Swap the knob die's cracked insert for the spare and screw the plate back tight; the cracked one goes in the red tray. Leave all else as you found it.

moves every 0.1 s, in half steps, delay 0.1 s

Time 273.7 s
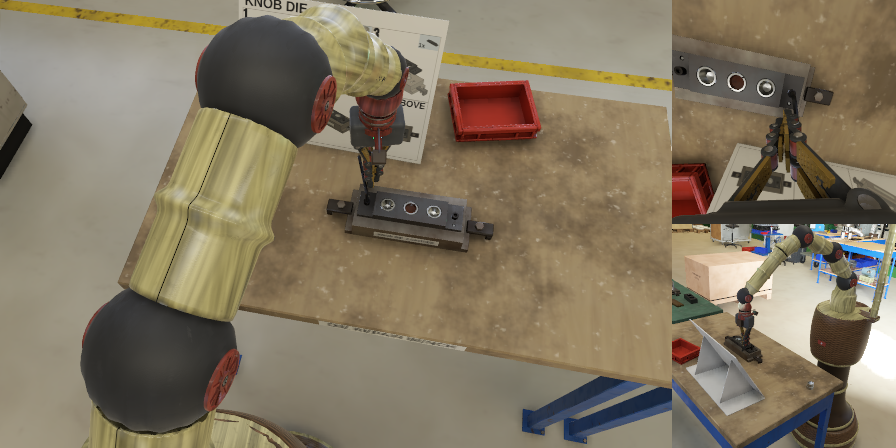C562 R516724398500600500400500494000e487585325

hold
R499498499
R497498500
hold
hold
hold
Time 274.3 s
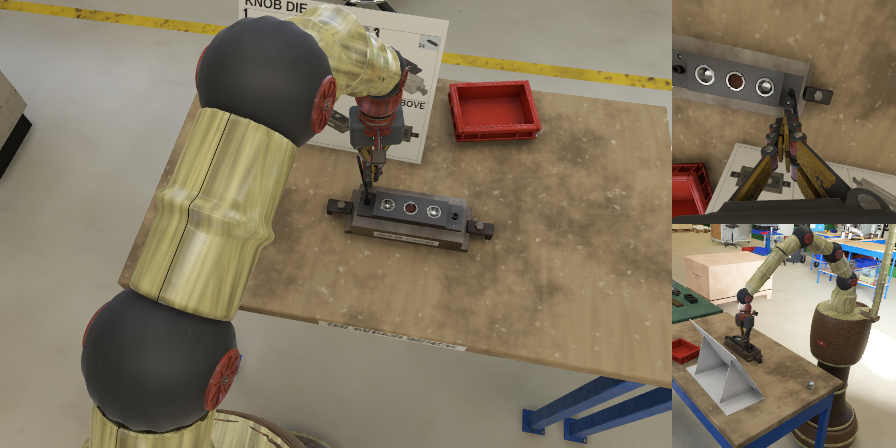C562 R515724399500600500400500494000e487585325

R461496489500514500500
R426496477500528500500
R416496449500536500500
R442496424500536500500
R486496407500536500500
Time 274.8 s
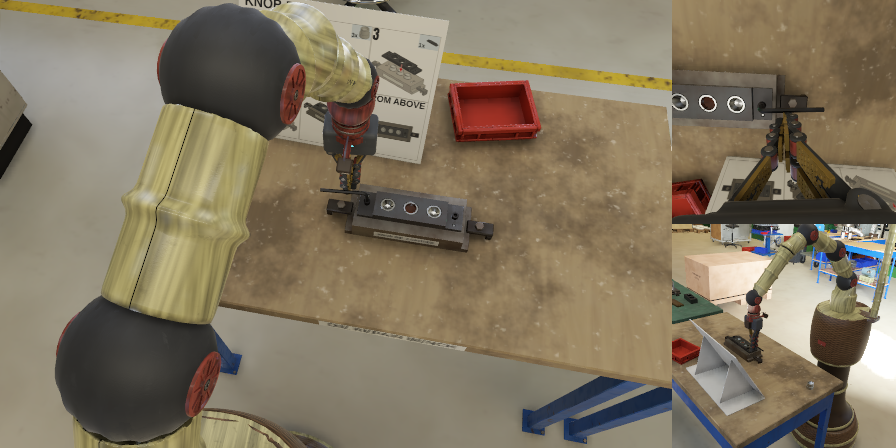C562 R503724392500600500401500512000e481581323

R524496407500536500500
R563496430499536501500
R585496462499536501500
R592498507499536501500
R582498541497536500500
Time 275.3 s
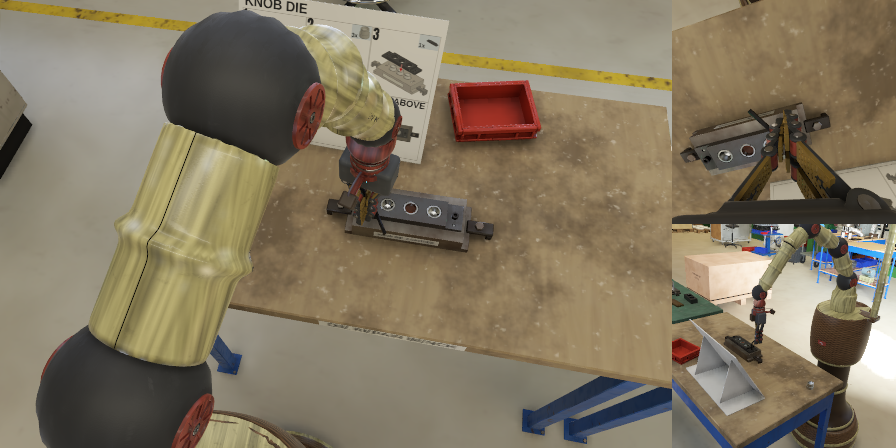C562 R514723376500600501409499542000e485574314

R553498572499534499500
R519496589500534497500
R473496587501534499500
R440496570501536499500
R413496534501536499500
